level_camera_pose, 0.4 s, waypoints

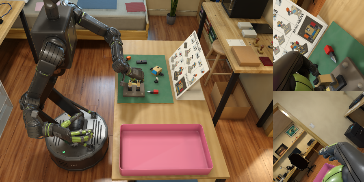R -190 865 637, 85 -4 53, 52 -10 -85, 96, tips 15 -12 123, 21 106 124, 4 106 125, -13 107 122, -28 104 102. L 54 1074 1123, 6 93 37, -100 7 0, 2, tips 15 -36 122, 15 -62 124, 6 -45 62, -10 -43 55, -22 -42 50. Base. Camera 1963, 3 72 70, 100 -4 0
R453716409585496553552490415096t500500500i500500500m500500500r500500500l500500500 L514769531506593537400507500002t500500500i500500500m500500500r500500500l500500500 B500500500

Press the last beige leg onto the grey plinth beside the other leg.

L514768531505593537400505501000t506466482i507535481
